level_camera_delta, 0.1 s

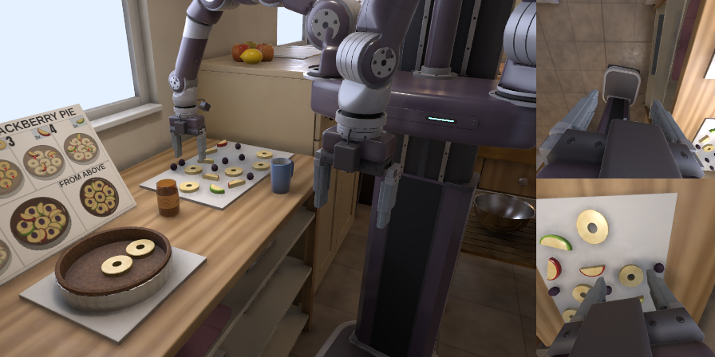R -238 424 1098, 0 100 -1, -94 1 34, 72. L 131 289 522, 0 100 0, -81 0 59, 94. Base. Camera 502, 0 42 91, 100 0 0

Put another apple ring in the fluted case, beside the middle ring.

R501517519501499500500 L500500500 B500500500
